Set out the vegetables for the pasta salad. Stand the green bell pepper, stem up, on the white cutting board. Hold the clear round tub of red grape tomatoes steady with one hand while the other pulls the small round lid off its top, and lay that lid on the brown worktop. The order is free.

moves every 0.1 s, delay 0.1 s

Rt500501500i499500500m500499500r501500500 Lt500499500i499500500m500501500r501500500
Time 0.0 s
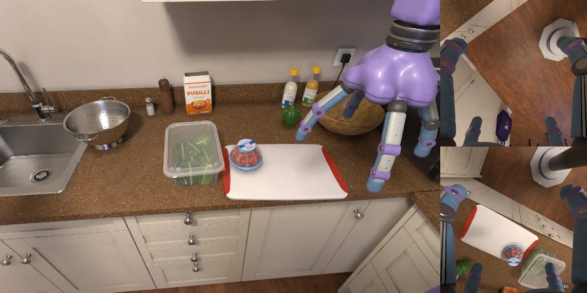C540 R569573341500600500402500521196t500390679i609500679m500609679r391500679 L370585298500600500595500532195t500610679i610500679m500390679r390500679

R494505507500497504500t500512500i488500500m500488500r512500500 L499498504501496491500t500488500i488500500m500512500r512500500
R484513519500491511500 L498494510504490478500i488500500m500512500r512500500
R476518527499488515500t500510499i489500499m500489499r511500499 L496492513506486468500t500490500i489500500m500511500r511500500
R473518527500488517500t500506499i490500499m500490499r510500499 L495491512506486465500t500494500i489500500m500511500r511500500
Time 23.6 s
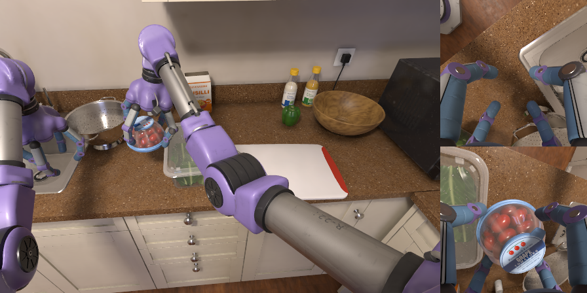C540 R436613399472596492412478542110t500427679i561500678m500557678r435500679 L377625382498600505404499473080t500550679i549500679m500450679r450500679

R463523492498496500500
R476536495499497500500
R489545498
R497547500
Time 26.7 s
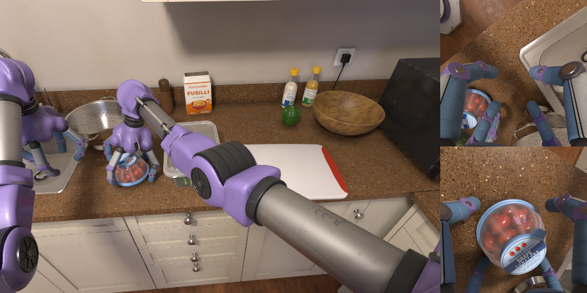C540 R422648395473596488410479538146t500416679i582500679m500582679r418500679 L377625382498600505404499473080t500550679i549500679m500450679r450500679

Ri499500500
R500499500
hold
hold
R498498498499501503500
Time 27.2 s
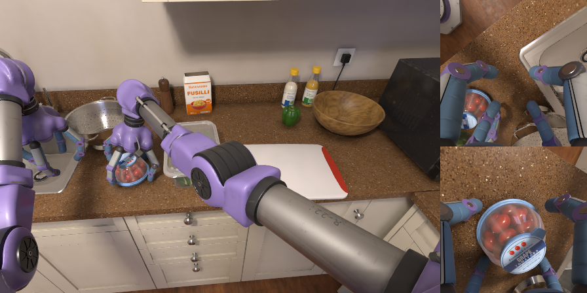C540 R422648396473596489410479538144t500418679i582500679m500582679r418500679 L377625382498600505404499473080t500550679i549500679m500450679r450500679

R496493496496504508500
R494492494495505512500
R491493495495506514500
R487495494495506515500
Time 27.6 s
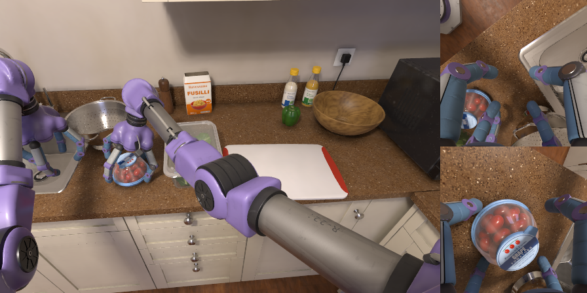C540 R419644394459590486416469545144t500418679i582500679m500582679r418500679 L377625382498600505404499473080t500550679i549500679m500450679r450500679

R485495496495506515500
R486495496495505515500
R487495497495503515500
R487496497495501515500
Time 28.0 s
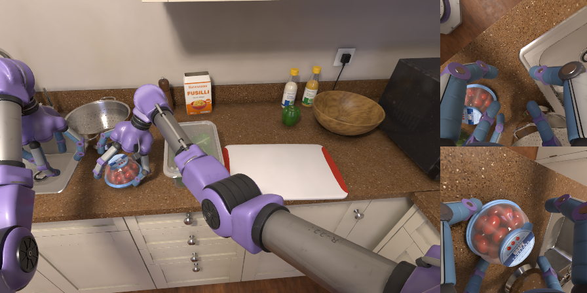C540 R413642392440578483428456553144t500418679i582500679m500582679r418500679 L377625382498600505404499473080t500550679i549500679m500450679r450500679

R486496496496500515500
R486497496496499515500
R487497496496500516500
R490498498496500515500
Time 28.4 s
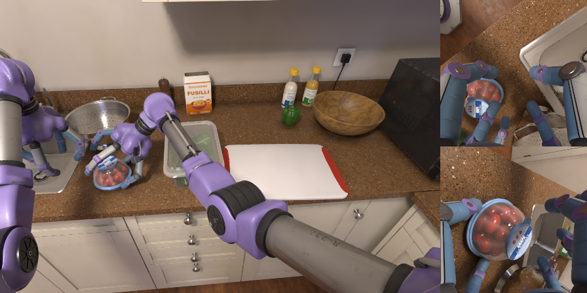C540 R407640390426564479437446555144t500418679i582500679m500582679r418500679 L377625382498600505404499473080t500550679i549500679m500450679r450500679

R494498498496500513500
R497494499496500513500
R499488499496500513500
R499483500497500514500
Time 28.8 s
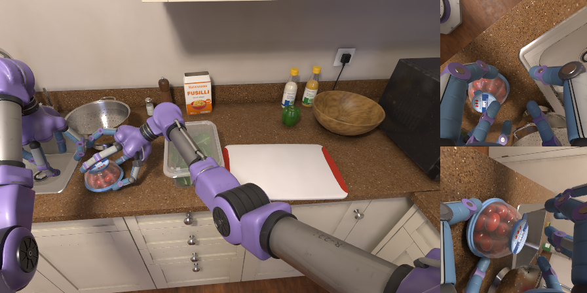C540 R404637389415547476448438559144t500418679i582500679m500582679r418500679 L377625382498600505404499473080t500550679i549500679m500450679r450500679

R497483500496500514500
R496488498496500513500
R495492498497500511500
R496497498498500508500
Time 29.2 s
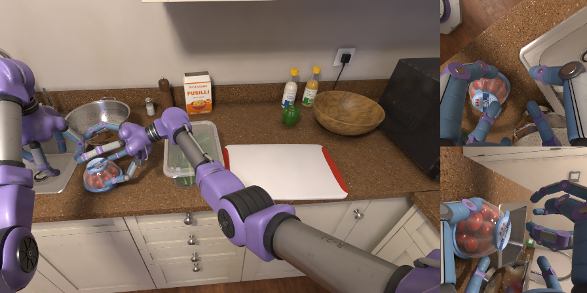C540 R403630389408530474461432562144t500418679i582500679m500582679r418500679 L377625382498600505404499473080t500550679i549500679m500450679r450500679

hold
hold
R500500500
hold
Ri508500500m500508500
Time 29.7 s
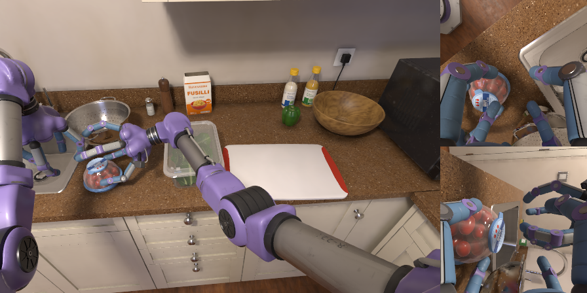C540 R402630389407524474464431563144t500418679i582500679m500582679r418500679 L377625382498600505404499473080t500550679i549500679m500450679r450500679

Ri512500498m500512498
Ri512500498m500512498
Ri512500498m500512498
Ri512500497m500512497
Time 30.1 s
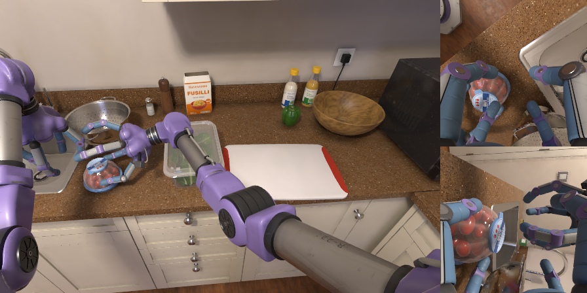C540 R402630389407524474464431563157t500418679i595500677m500595677r418500679 L377625382498600505404499473080t500550679i549500679m500450679r450500679

Ri512500497m500512497
Ri512500496m500512496
Ri512500496m500512496
Ri512500496m500512496
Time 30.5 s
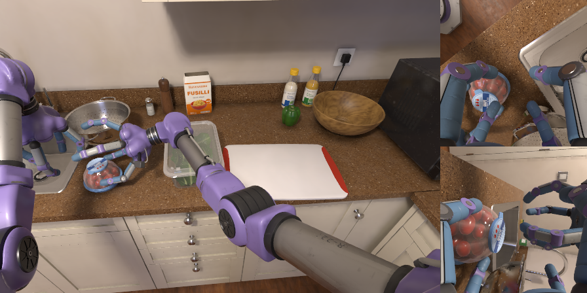C540 R402630389407524474464431563172t500418679i610500673m500610673r418500679 L377625382498600505404499473080t500550679i549500679m500450679r450500679

Ri512500495m500512495
Ri511500495m500511495
Ri509500496m500509496
hold
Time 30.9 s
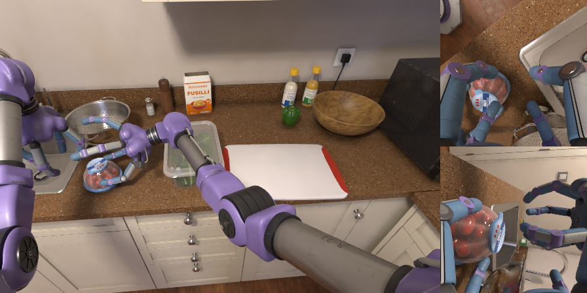C540 R402630389407524474464431563186t500418679i623500668m500623668r418500679 L377625382498600505404499473080t500550679i549500679m500450679r450500679

Ri504500498m500505498
Ri504500499m500504499 L507502502
Rm500504499 L519506505499500499500
Ri504500499m500504499 L532510509497500499500
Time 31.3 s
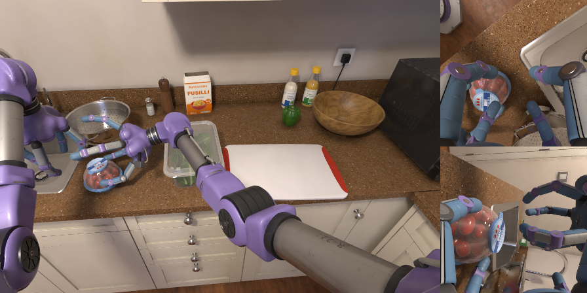C540 R402630389407524474464431563192t500418679i629500666m500629666r418500679 L380626383499600504404500473080t500550679i549500679m500450679r450500679

Ri504500498m500504498 L539511511497500499500
Ri504500498m500505498 L539513511498500499500
Ri504500498m500504498 L534516509498500499500
Ri504500498m500504498 L526518507
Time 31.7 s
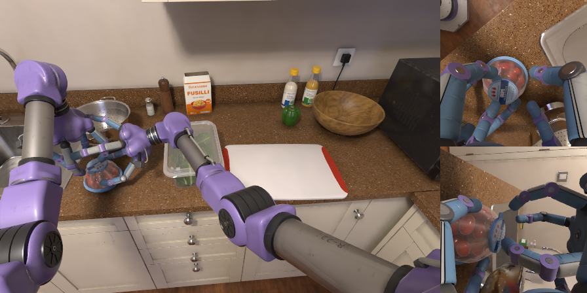C540 R402630389407524474464431563196t500418679i633500664m500635663r418500679 L396631387500600500404500473080t500550679i549500679m500450679r450500679

Ri504500498m500504498 L517517505
Ri504500498m500504498 L508512502
Ri504500498m500503498 L503506501
Ri504500498
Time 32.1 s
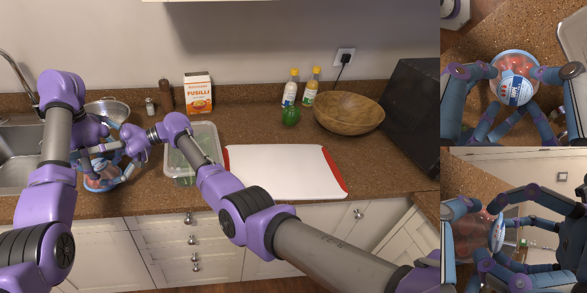C540 R402630389407524474464431563196t500418679i638500661m500639661r418500679 L401637388500600500404500473080t500550679i549500679m500450679r450500679

hold
hold
R500503500500500499500 Lt500487500i488500500m500512500r512500500
R499506499501500498500
R499508499501500497500 Lt500495500i492500500m500508500r508500500
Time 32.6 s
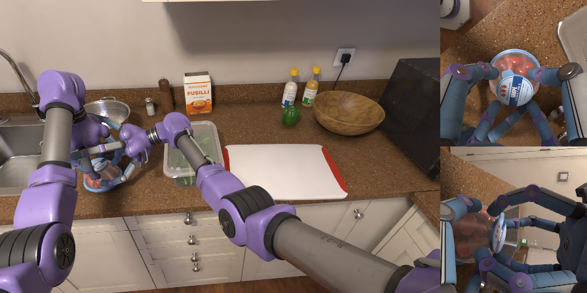C540 R401631388407526474463432563196t500418679i640500660m500639661r418500679 L400637388500600500404500473062t500540680i542500680m500459679r458500680

R499509499501500496500 L500499500t500492495i488500494m500512494r512500494
R500510500501500496500 Lt500481490i473500486m500527486r527500486
R500510500501500496500 Lt500472485i461500477m500539477r540500477
R500510500501500497500r500497500 Lt500465479i451500468m500548468r550499467
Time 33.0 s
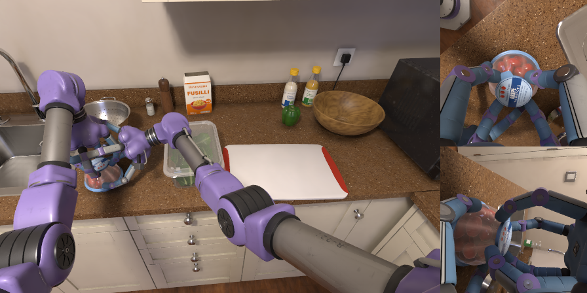C540 R402635388409531474459433562196t500417679i640500660m500639661r417502679 L400637388500600500404500473058t500539678i539500677m500461677r460501677

R500507500501500497500 Lt500463478i450501466m500550466r551499465
R500508500r501497500 Lt500474484i458500472m500539473r541498472
R500508500501500498500t500498500 Lt500474483i458500471m500540472r542499471
Lt500473483i457500470m500541471r543499470
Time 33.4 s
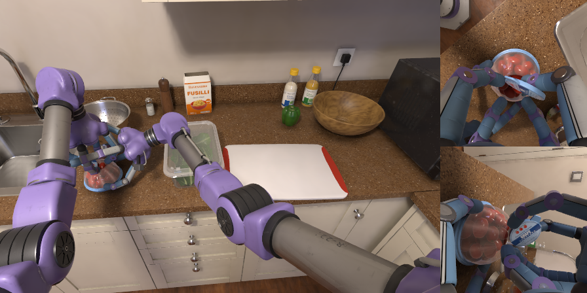C540 R401636389410534474458434562196t500421679i640500660m500639661r418504679 L400635389500600501404500473041t500530674i532500674m500470674r467501675

Lt500473482i457500469m500541470r544499469
L500506499
L500505499
L500504499
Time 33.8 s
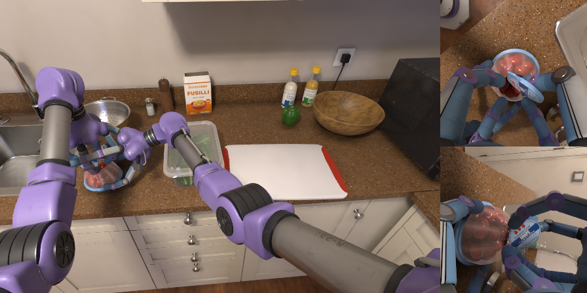C540 R401636389410534474457434562196t500421679i640500660m500639661r419504679 L400635389500600501404500473041t500530674i532499674m499470674r468501675

L500503499
L500502499
L501500499t500492496i461502473m500505500r541502472
L501499499t500499501i467502479m500496507r535501478
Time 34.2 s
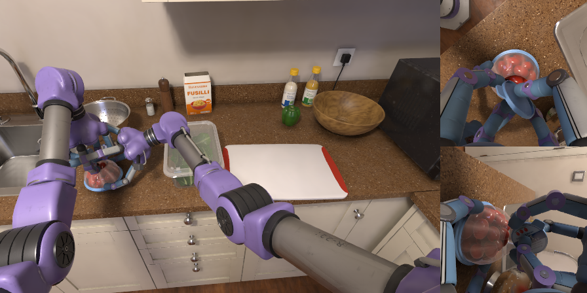C540 R401636389410535474457434562196t500421679i640500660m500639661r419504679 L400634388500600501404500473000t500515665i531498674m500497657r467499675

L500497499t500503503i474502485m500490509r528501484
L500496500t500508505i482502490m500485510r521501489
L500495500t500511506i491502496m500485509r515501493
Rt500496500r500496500 L499496500t500503504i505501507m501493506r497501505
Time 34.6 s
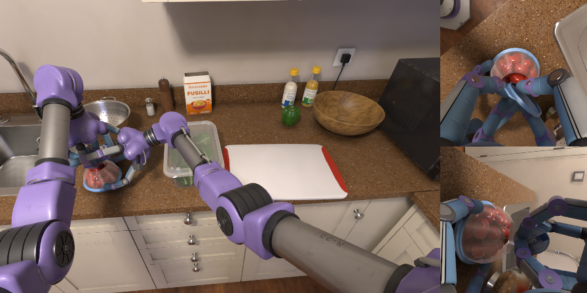C540 R401636389410535474457434562196t500421679i640500660m500639661r419504679 L400633388500600501404500473020t500523671i514500665m499484669r486500666

Rt500495500 L499495500t500513507i523500513m501480510r477500513
Rr501496500 L498497500t500511506i520500510r480500511
Rr502495500 Lr483500507
Lr493500503
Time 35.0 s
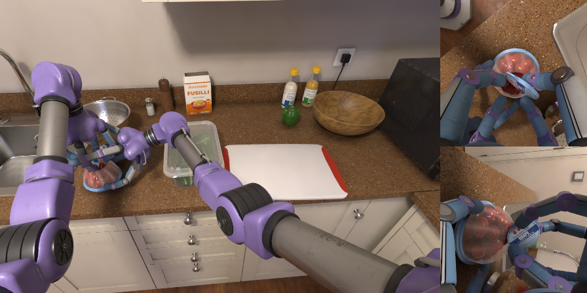C540 R401636389410535474457434562196t500421679i640500660m500639661r418504678 L400631388500600500404500473050t500535678i535500678m500465678r465500678

Lt500501501r498500501
hold
R500500500500500500500
hold
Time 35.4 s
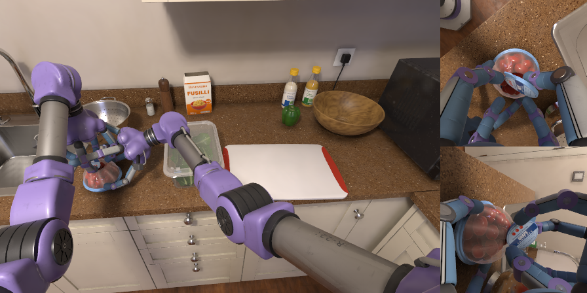C540 R401636389410535474457435562196t500420679i640500660m500639661r418504678 L400632388500600500404500473052t500536679i536500678m500464679r463500679

Rt500497500
Rt500499500
R500502500
hold
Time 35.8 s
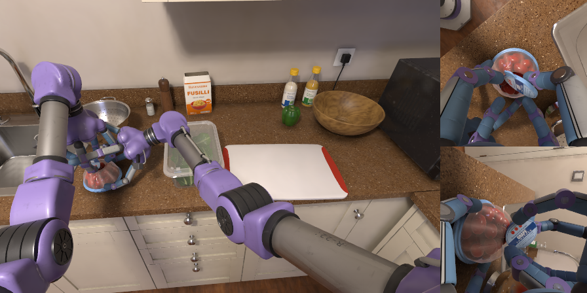C540 R401635389410535474457435562196t500418679i640500660m500639661r419502678 L400632388500600500404500473052t500536679i536500678m500464679r463500679

hold
Rt500500501r503498500
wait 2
Lt500497501m500503501
hold
Lt500497501
Lt500496500m500503500
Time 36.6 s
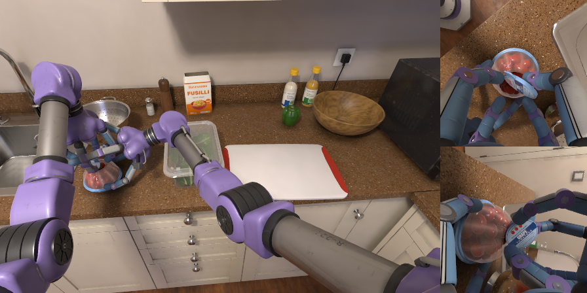C540 R401635389410535474457435562196t500419679i640500660m500639661r419502678 L400632388500600500404500473048t500534680i536500678m500466679r463500679

Lt500496500m500503500
hold
Lt500496500m500503500
hold
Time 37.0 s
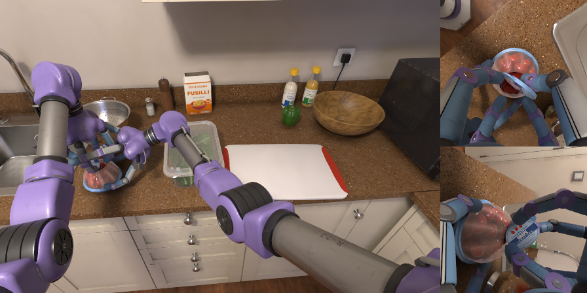C540 R401635389410535474457435562196t500419679i640500660m500639661r419502678 L400632388500600500404500473041t500530680i536500678m500469680r463500679

Lt500496500m500503500
Lt500496500m500503500
hold
Lt500496500m500503500
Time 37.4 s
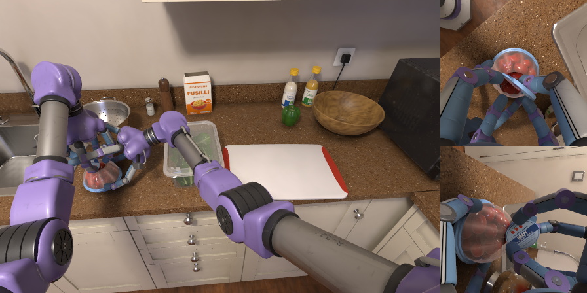C540 R401635389410535474457435562196t500419679i640500660m500639661r419502678 L400632388500600500404500473033t500525680i536500678m500472680r463500679

Lt500495499
Lt500495499m500503500
Lt500496499m500503500
Lt500496499m500503500
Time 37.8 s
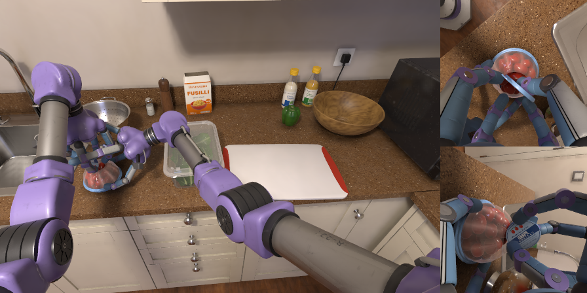C540 R401635389410535474457435562196t500419679i640500660m500639661r419502678 L400632388500600500404500473025t500520680i536500678m500475680r463500679

Lt500494498m500504499
Lt500493497m500504498
Lm500504499
Lt500495497m500504499
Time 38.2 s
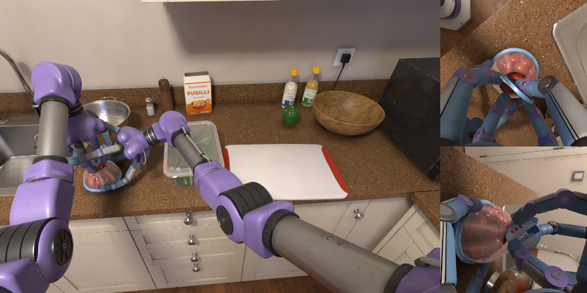C540 R401635389410535474457435562196t500419679i640500660m500639661r419502678 L400632388500600500404500473017t500516679i537498678m500479678r463498679

Lt500496497m500504499
Lt500498498m500504499
hold
hold
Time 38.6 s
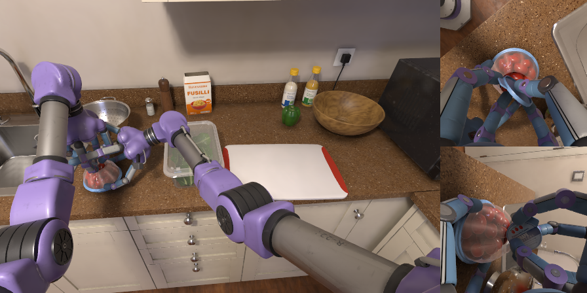C540 R401635389410535474457435562196t500419679i640500660m500639661r419502678 L400632388500600500404500473012t500516678i537498679m500484678r463498679

hold
R499499499501500503500t500480499i458500518m500458518r501498500 L500499500
R498496499501500506500
R499494499500500506500t500481499i464500513m500464512 L500497500
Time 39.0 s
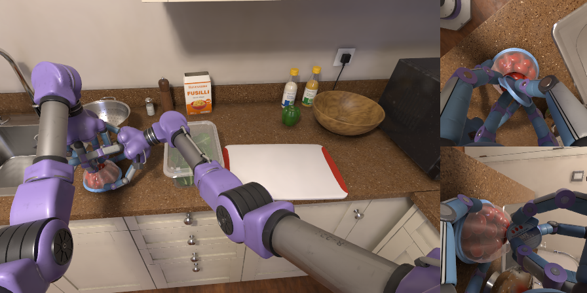C540 R401634389409531474459433562192t500405679i621497670m497616673r419501678 L400632388500600500404500473012t500516678i536498679m500485677r464498679

R500496499499500505500t500491499i471503508m503474506 L500493501
R501495500499500504500t500495500i472505507m505476505 L499490500
R501496500499500503500i473505506m507476505 L497489500
R502497500500500503500i473506506m507477505 L493487498
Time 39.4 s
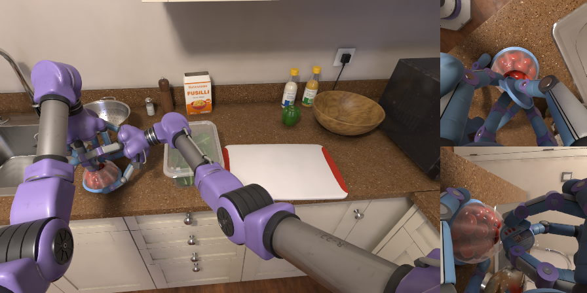C540 R400631388407526474463432563192t500395679i612493672m493607674r419501678 L400630388500600500404500473012t500516678i532498678m500485677r468498679

R503499501m508477505 L488486496501500498500t500502502m500505498
R504502501499500502500i474507506 L479488493502500496500t500501502
Rm508478504 L470491490503500494500m500505497
Rm507478504 L461494487504500492500m500505498
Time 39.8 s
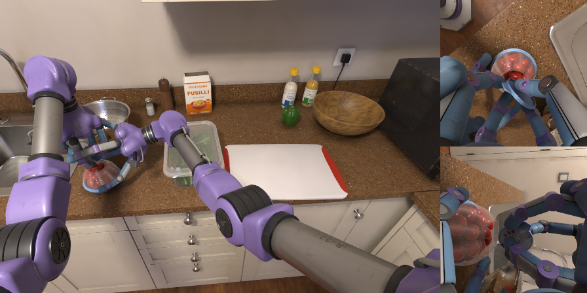C540 R398628387407526474463431563191t500395679i611494673m493605675r419501678 L398627386502600501404502473009t500517680i528494677m500489676r470495678

L455496483505500489500t500500499m500504498
R515506507498500505500i474508506m507490504 L454501480505500488500m500504498
Ri478506504 L463507480505500487500t500499498i507505502m500504498r493506502
Rt500513502i487501503m501485502r512499501 L475513482504500490500t500498498m500504498
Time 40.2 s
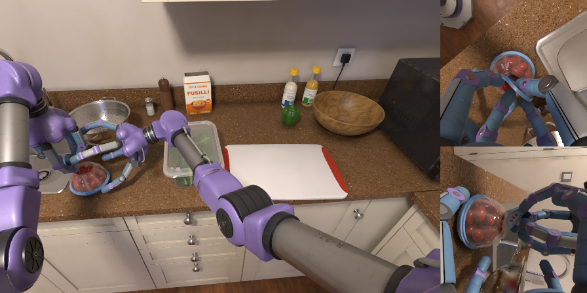C540 R401630389407526474463431563178t500395679i588500678m500592678r419501678 L382628380512599505404513473005t500518679i535499678m500494673r465499679

Rt500533503i463500499m500454497r539499495 L479514484503500493500t500496497m500504498r500501500
Rt500511500i498500500m500492500r497500500 L482516486502500495500t500493496i500503500m500504498r502504499
Rt500507498m500507499 L485516489501500497500t500493497i499503500m500504498
Rt500500497 L489515492499499499500t500494498i502504501m500503498r497509502
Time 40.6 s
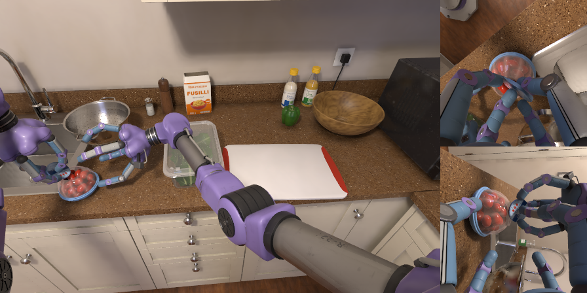C540 R401630388406523473465431563142t500414680i575500680m500575679r428500679 L375630375523597511406526476009t500522680i533495677m500493674r469489676

Rt500504499
R500500501
hold
hold
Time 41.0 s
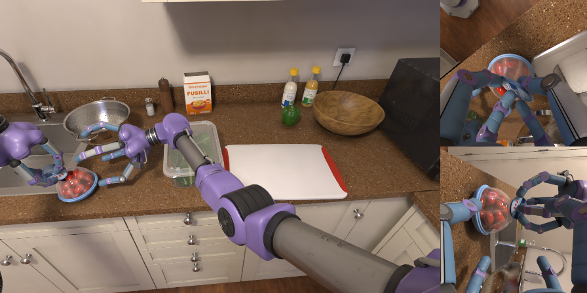C540 R401630388406523473465431563144t500418679i581500679m500581679r419500679 L374630374525596512407527476013t500523681i534494677m499491674r469488675

R499501500 L496513498
hold
L497511499
L499509500
L501507500
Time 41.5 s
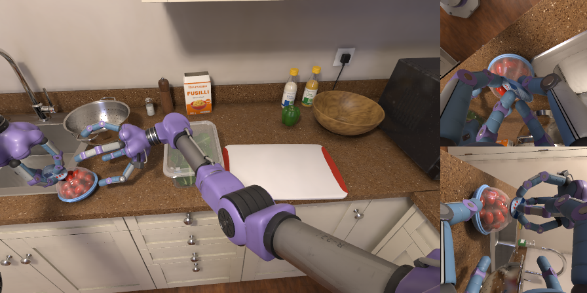C540 R401630388406523473465431563144t500418679i581500679m500581679r419500679 L374630374525596512407527475012t500523681i534494677m499491674r469488675

L501504500t500493497
L502503501t500494498m501504497
L503501502m501503498
L504500502i502505501m500501500
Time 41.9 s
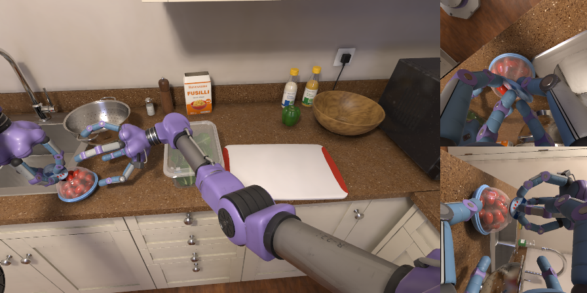C540 R401630388406523473465431563144t500418679i581500679m500581679r419500679 L376630374524597511407526475007t500521680i534495677m499494673r469489676

L504499503m500502499r498505501
L504498503t500496499
L505497504
L505495504t500497499
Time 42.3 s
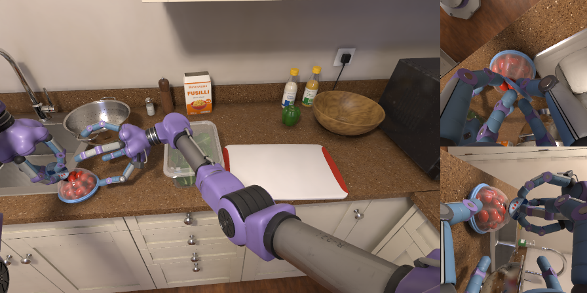C540 R401630388406523473465431563144t500418679i581500679m500581679r419500679 L377629375523597510407525474002t500517679i535497678m500496672r467493677

L505494503t500497499
L504493502i500501500
L503493502
L502495502
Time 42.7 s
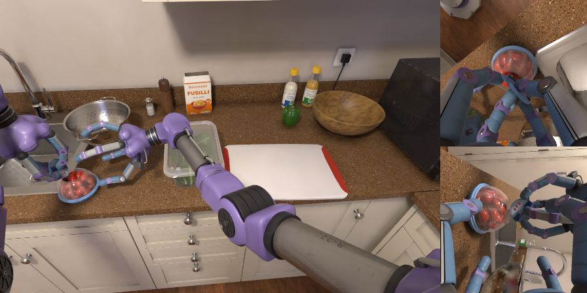C540 R401630388406523473465431563144t500418679i581500679m500581679r419500679 L379626376523597510406524474000t500516679i535499678m500496672r467494677

Li499501500
hold
hold
R511492503501501496500 L503498499506499500500
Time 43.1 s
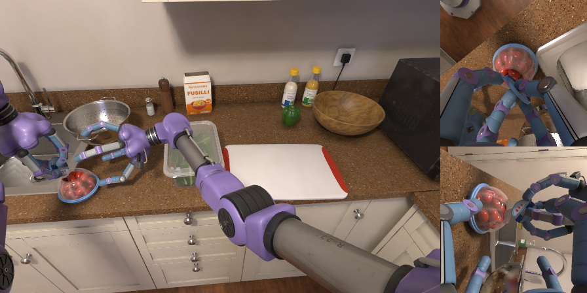C540 R401630388406523473465431563144t500418679i581500679m500581679r419500679 L379625377523597510406524474000t500516679i535499678m500496672r467494677

R522483507502501492500 L507495499512499501500
R533474510503502488500 L514493498509498502500
R538471512504502485500 L521494501503497503500
R544470514504502484500 L531498505500496503500
